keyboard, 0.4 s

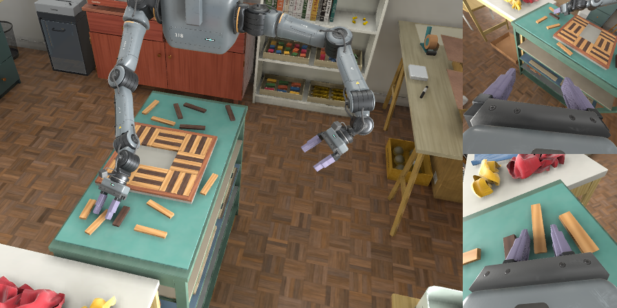R -422 1208 1003, -37 58 -72, -89 0 46, 44. L 323 1019 1125, -78 57 -24, -29 0 96, 94. Base. Camera 1234, 2 67 74, 100 -4 0

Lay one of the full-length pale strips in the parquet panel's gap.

R> d1 r5 w1 x26
